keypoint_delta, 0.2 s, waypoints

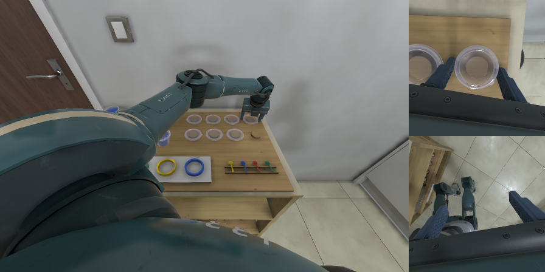R 366 126 -92, 0 100 0, 71 0 -71, 110. L 233 434 596, 6 94 33, 98 1 -20, 76. Base. Head 45 43. Camera 463, 0 68 73, 100 0 0

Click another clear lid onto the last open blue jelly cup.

R500500500 L492480501496500502504500498 B500500500
